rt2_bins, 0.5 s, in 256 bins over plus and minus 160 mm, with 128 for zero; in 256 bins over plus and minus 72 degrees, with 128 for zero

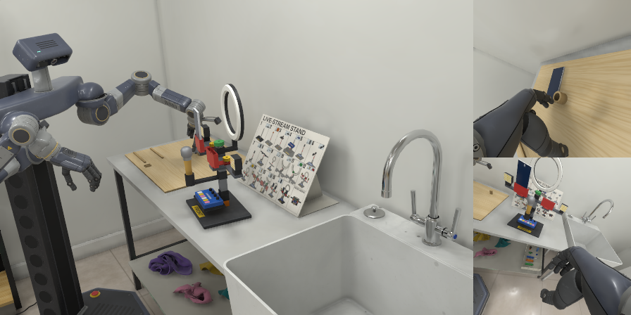R 350 -330 272, -7 16 -98, 91 42 0, 40, tips 15 19 125, 21 75 125, 4 74 125, -13 75 121, -28 77 110. L 381 526 86, -27 -5 -96, 15 -99 1, 84, tips 15 3 124, 24 -97 126, 6 -96 125, -10 -40 66, -22 -39 59. Base. Camera 1167 -1475 828, -27 90 -36, 96 26 -8

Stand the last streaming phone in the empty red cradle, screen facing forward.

0 128 128 128 128 128 128 148 128 128 128 128 128 128 128 128 128 128 128 128 128 128 128 121 180 133 130 116 161 32 128 128 128 128 128 128 128 128 128 128 128 128 128 128 128 128 128 128
